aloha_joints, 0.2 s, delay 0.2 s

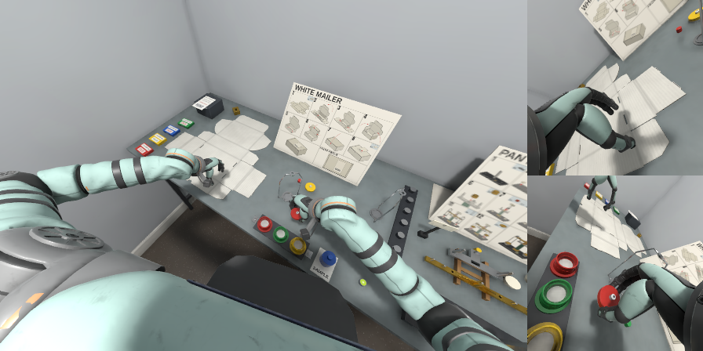R joints 23 22 -47 117 47 -88 48, 355 -4 90, -4 6 -100, 76 65 0, 35, tips 13 14 104, 18 63 105, 3 62 105. L joints 19 74 -43 120 47 -58 72, 410 317 103, 0 -1 -100, -100 10 0, 53, tips 12 -6 105, 18 -72 105, 3 -72 105. Torso joints 316. Base. Head 17 52. Camera 92 23 656, 55 18 -82, 29 -96 -2
[0.334, 1.299, -0.748, 2.089, 0.825, -1.005, 1.252, 0.66, 0.012, -0.006, 0.105, 0.018, -0.072, 0.105, 0.003, -0.072, 0.105, 0.393, 0.388, -0.812, 2.034, 0.813, -1.531, 0.838, 0.44, 0.013, 0.014, 0.104, 0.018, 0.063, 0.105, 0.003, 0.062, 0.105, 0.316, 0.000, 0.000, 0.000, 0.299, 0.901]

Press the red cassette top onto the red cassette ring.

[0.334, 1.296, -0.749, 2.088, 0.824, -1.007, 1.252, 0.66, 0.012, -0.006, 0.105, 0.018, -0.072, 0.106, 0.003, -0.073, 0.105, 0.444, 0.201, -0.967, 1.938, 0.697, -1.573, 0.966, 0.25, 0.015, 0.037, 0.099, 0.017, 0.047, 0.101, 0.004, 0.054, 0.102, 0.317, 0.000, 0.000, 0.000, 0.299, 0.900]
